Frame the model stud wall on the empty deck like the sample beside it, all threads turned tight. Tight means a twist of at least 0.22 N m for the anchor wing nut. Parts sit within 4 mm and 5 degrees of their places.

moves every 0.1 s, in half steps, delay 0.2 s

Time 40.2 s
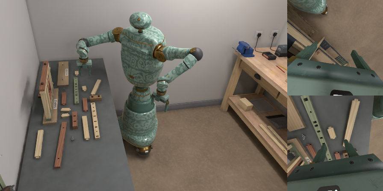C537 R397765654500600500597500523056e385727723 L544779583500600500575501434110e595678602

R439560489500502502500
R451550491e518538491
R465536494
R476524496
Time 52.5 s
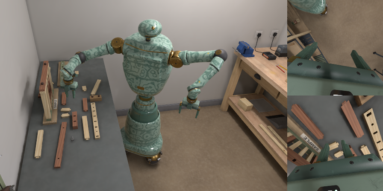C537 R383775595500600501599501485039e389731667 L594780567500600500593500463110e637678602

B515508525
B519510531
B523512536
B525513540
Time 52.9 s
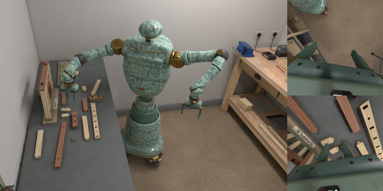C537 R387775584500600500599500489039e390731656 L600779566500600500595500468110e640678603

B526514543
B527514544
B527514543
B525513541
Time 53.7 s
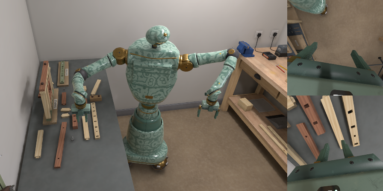C537 R418775530500600500599500513039e403731600 L629779563500600500600500491110e659678609

B506504511
hold
hold
hold
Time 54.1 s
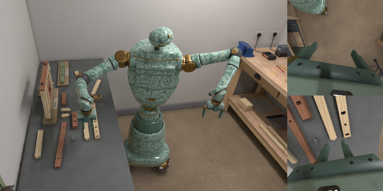C537 R428775518499600500598500519039e409731587 L636780564500600500600500497110e664678611

hold
hold
hold
hold
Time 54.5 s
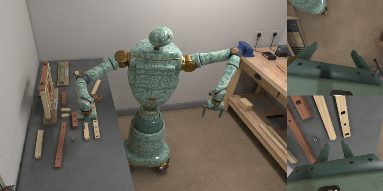C537 R427775518500600500598500519039e409731587 L636779564500600500600500497110e664678611

R482508497
R463516493
R439528489
R424536484
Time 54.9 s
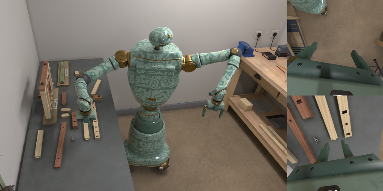C537 R425776517500600500598500519039e409731587 L636779564500600500600500497110e664678611

R424536484
R433532486
R449524491
R465514494
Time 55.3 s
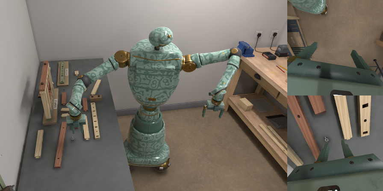C537 R410783514500600501598500519039e410733587 L636779564500600500600500497110e664678611

R478508496
R488504498498500500500
hold
R498500500
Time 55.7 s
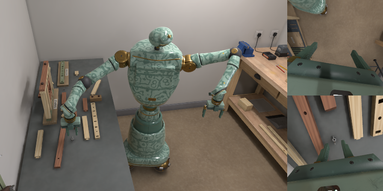C537 R403787513500600500598500519039e412734585 L636779564500600500600500497110e664678611

R498500500
hold
hold
hold
hold
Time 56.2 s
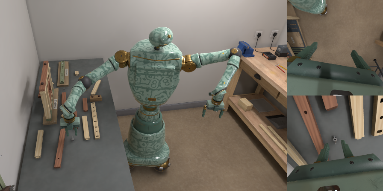C537 R402787513500600500598500519039e412734585 L636779564500600500600500497110e664678611

R500510500
R500524500
R502536500500502500500
R500542502
R500536502
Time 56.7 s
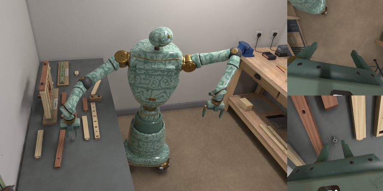C537 R402790512500600500598500519039e413735585 L636779564500600500600500497110e664678611

R500526500
R502516500
R500508500
R500502500
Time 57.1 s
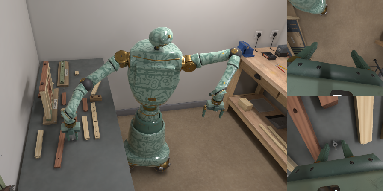C537 R402798513500600500598500519039e414738584 L636779564500600500600500497110e664678611

hold
R500498502500502500461
hold
hold
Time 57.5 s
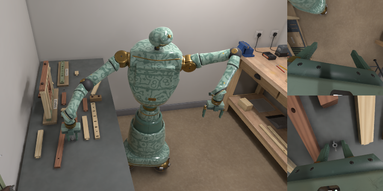C537 R402798512500600500598500518039e415738584 L636779564500600500600500497110e664678611

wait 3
R500492500
R500482500500496500500
R502464500500484500500
R502450502500468500500
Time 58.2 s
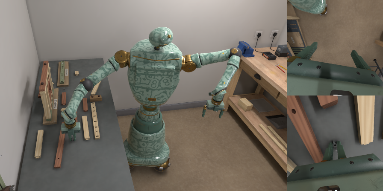C537 R402798513500600500598500518014e414738584 L636779564500600500600500497110e664678611

R502446511500454500500
R505450519500444500500
R507462528500440500500
R510474536502440498500
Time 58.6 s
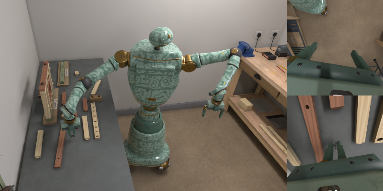C537 R403789513500600499592500539014e412735586 L636779564500600500600500497110e664678611

R511486541502440498500
R511494543502440500500
R511498543500440500500
R513500543500440500500
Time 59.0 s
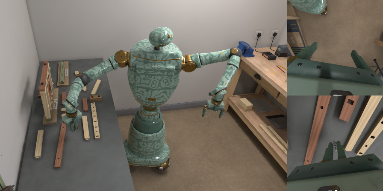C537 R405782520500600500566500575014e406733593 L636779564500600500600500497110e664678611

R512502545502440500500
R514504547502440498500
R515504552502440498500
R516504556500444500500
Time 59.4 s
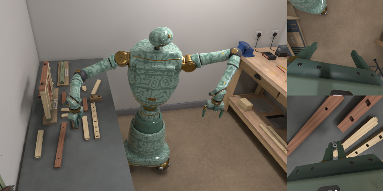C537 R407783530499600499526501597014e402731603 L636779564500600500600500497110e664678611

R515504553500462500500
R513504543500480498500
R508502524500492498500
hold
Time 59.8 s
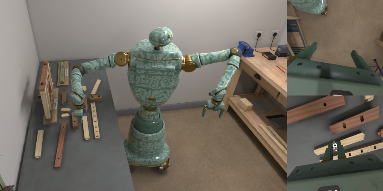C537 R411784541499600499487501599014e397725613 L636779564500600500600500497110e664678611

hold
hold
B498499496
B492496484
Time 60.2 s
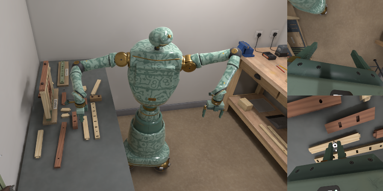C537 R412784544500600499484501599014e396723615 L636779564500600500600500497110e664678611

B483493467
B474490451
B469487440
B466486435
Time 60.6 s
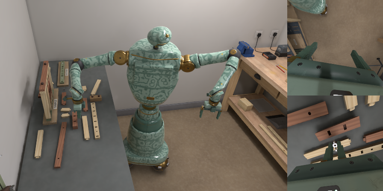C537 R403784557499600500491500600014e394723625 L629780562500600500600500491110e661678609

B466487435
B468488440
B474489450
B481492464
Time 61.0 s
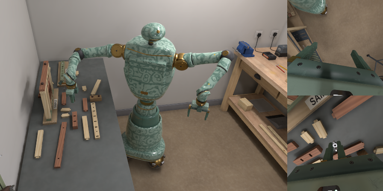C537 R384784599500600499510501600014e388723666 L606779560500600500596500472110e647678600

R500500498502500500500 B490496480
B496497489
B494493483
B486487467
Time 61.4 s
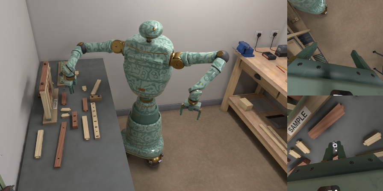C537 R378784620499600499519501598014e389723692 L596779561500600500593500463110e638678596

B479481450
B474477440
B472475435
B473476435
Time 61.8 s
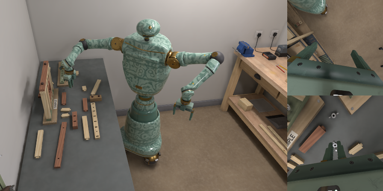C537 R370784646499600500530500595014e388723711 L579779562500600500588500453110e628678592

B475478440
B480482451
B486487466
B493493483
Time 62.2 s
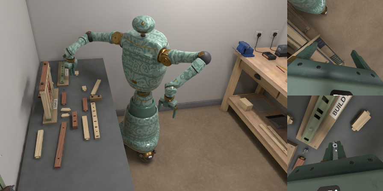C537 R363784690499600500547501588014e394723751 L553779569500600500578500437110e607678589

hold
hold
hold
hold
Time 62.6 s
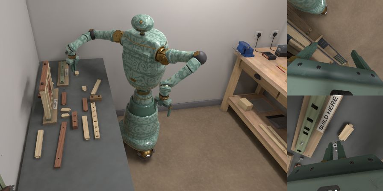C537 R363784701499600500551500586014e397723765 L548779571500600500575500434110e599678589

R487496518
R470492533
R449488556
R433484577
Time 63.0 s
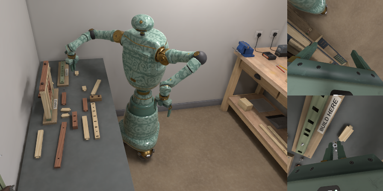C537 R361784703499600500551500586014e397722765 L548779571500600500575500434110e599678589

R423480588
R421480587
R421482585500502500500
R424486584
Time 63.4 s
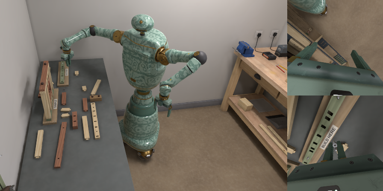C537 R346780719500600500551500586014e399715769 L548779571500600500575500434110e599678589

R433496575
R446504561
R467518539
R483526517
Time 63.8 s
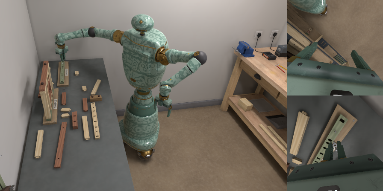C537 R331779736500600499552501585014e398718767 L548779571500600500575500434110e599678589

R493522505
R498512502
R502506500
hold
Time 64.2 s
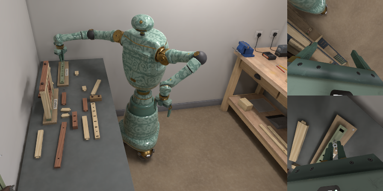C537 R328783740500600500552500585014e396722763 L548779571500600500575500434110e599678589

hold
R500500498
hold
hold
hold
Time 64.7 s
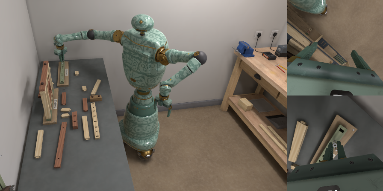C537 R328784740500600500552500585014e397723763 L548779571500600500575500434110e599678589

R502504500
R502508500
R500510500
R500510500
R502510500
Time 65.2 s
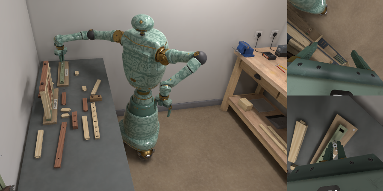C537 R328785740500600500552500585014e397723763 L548779571500600500575500434110e599678589

R502512502
R500510502
R500508500
R500506500
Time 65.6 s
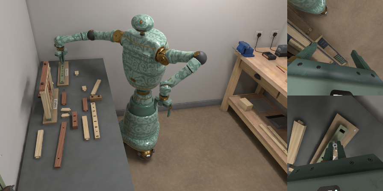C537 R328787740500600500552500585014e397724763 L548779571500600500575500434110e599678589

R500508500
R500508500
hold
hold
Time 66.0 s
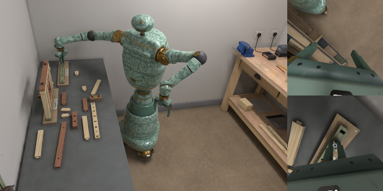C537 R328789740500600500552500585014e397725762 L548779571500600500575500434110e599678589

R500502500500516502500
R500502500500536502500
R502502500498566500500
R502502500498594500500
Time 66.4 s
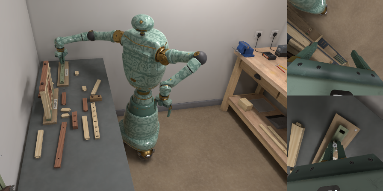C537 R328789740499600500559501581014e397725763 L548779571500600500575500434110e599678589

R502502500500606500500
R502502500500608500500
R502502500498610500500
R502502500498610500500
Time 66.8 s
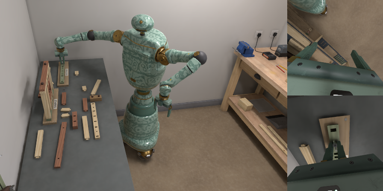C537 R328789740499600500597501526014e397724763 L548779571500600500575500434110e599678589

R502502500498610500500
R502502500498610500500
R502502500500608500500
R502502500500608500500
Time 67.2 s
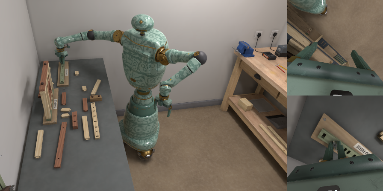C537 R328789740499600499585501447014e396723763 L548779571500600500575500434110e599678589

R502502500498610500500
R502502500498610500500
R502502500498610500500
R502502500498610500500
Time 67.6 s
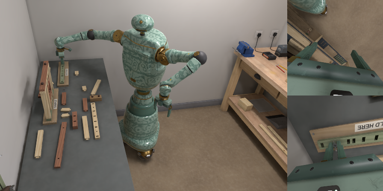C537 R328789740499600500520500402014e396723763 L548779571500600500575500434110e599678589

R502502500498610500500
R502502500498608500500
R502502500498608500500
R502502500498610500500
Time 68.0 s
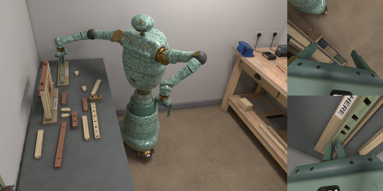C537 R328789740499600500443499418014e396722763 L548779571500600500575500434110e599678589

R502502500500610500500
R502502500500610500500
R502502500498610500500
R502502500498602500500
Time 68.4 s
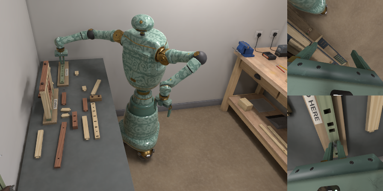C537 R328789740499600500401499485014e396722763 L548779571500600500575500434110e599678589

R502502500500564500500
R502502500500524500500
hold
hold
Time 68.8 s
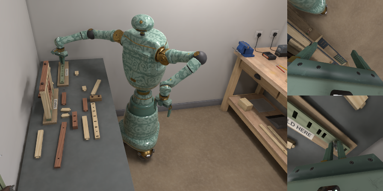C537 R328789740499600500409499542014e396721763 L548779571500600500575500434110e599678589

R500500500
hold
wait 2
R502500500500488500528
R502502500500472500500
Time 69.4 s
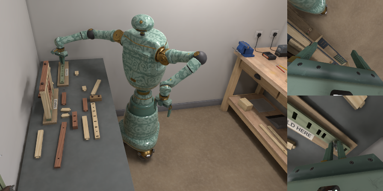C537 R328789740499600500410499543014e396721763 L548779571500600500575500434110e599678589

R502502500500442500500
R500500500500414500500
R500498500500402500500
R500500500502400500500
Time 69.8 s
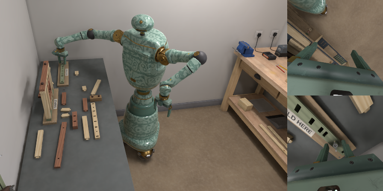C537 R328790740499600499402499521042e396721763 L548779571500600500575500434110e599678589

R500500500502400500500
R500498500500400498500
R502498502500400498500
R502500502500400500500
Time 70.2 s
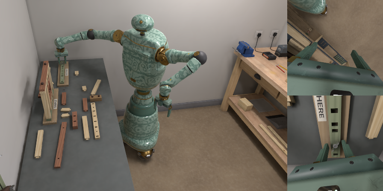C537 R328790740499600499414499449042e396722763 L548779571500600500575500434110e599678589

R500500500502398500500
R500498500502398500500
R500500500500400500500
R500500500500400500500
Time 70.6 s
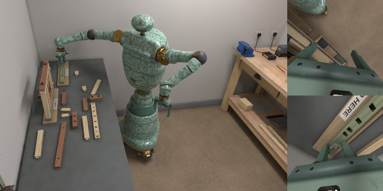C537 R328790740499600500472500404042e396723763 L548779571500600500575500434110e599678589

R500500500500400500500
R502498500500406500460
R502498500502436500460
R500500500502472500478
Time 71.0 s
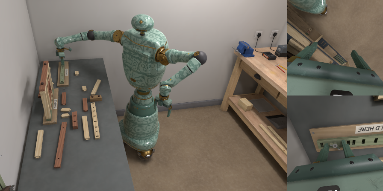C537 R328790740499600499545500411042e397724763 L548779571500600500575500434110e599678589

R500500500500504500500
R500500500500530500500
R500500500500564500500
R500500500498588500500
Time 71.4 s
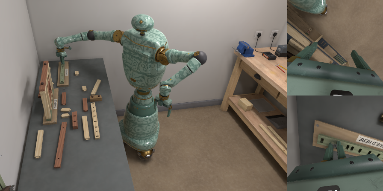C537 R328790740499600500567500426013e397724763 L548779571500600500575500434110e599678589

R500500500498600500500
R500500500500602500500
R500500500500602502500
R500500500500600502500
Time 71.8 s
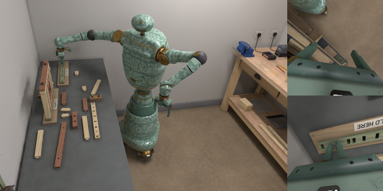C537 R328790740500600500515500401013e396724763 L548779571500600500575500434110e599678589

R500500500498600500500
R500500500498602500500
R500500500500602502500
R500500502500602502500
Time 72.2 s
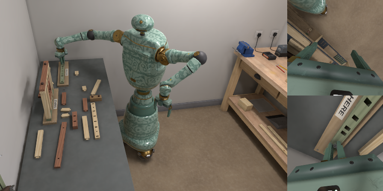C537 R328790740500600500443499418013e396723763 L548779571500600500575500434110e599678589

R500500502500600500500
R502500502500600500500
R502500502500602502500
R502500502500596500500
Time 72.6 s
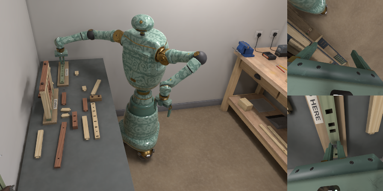C537 R328790740500600500402499479013e396722762 L548779571500600500575500434110e599678589

R502500502500560500500
hold
hold
hold
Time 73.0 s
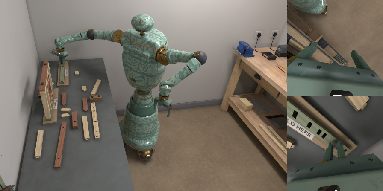C537 R328790740499600500409499541013e396722763 L548779571500600500575500434110e599678589

R502500502500488500529
R502500502500470500500
R502498502500438500500
R502498500500406500500
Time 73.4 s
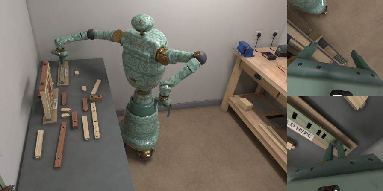C537 R328790740499600500408499540020e396722763 L548779571500600500575500434110e599678589

R500498500500392500500
R500500500502390500500
R500500500502390500500
R500500500500390498500
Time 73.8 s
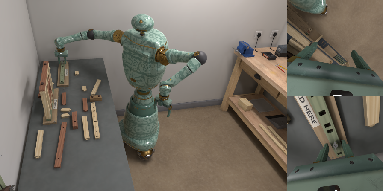C537 R328790740499600499402499480042e396722763 L548779571500600500575500434110e599678589

R502498500500390498500
R502500498500390500500
R500500500500390500500
R500500500500390500500
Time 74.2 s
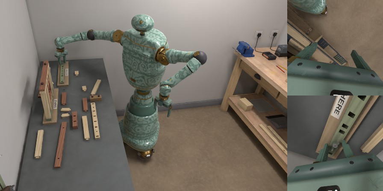C537 R328790740500600499448499414042e396723763 L548779571500600500575500434110e599678589

R500498500502390500500
R500498502502390500500
R500500500500390500500
R502500500500390500500e500496502
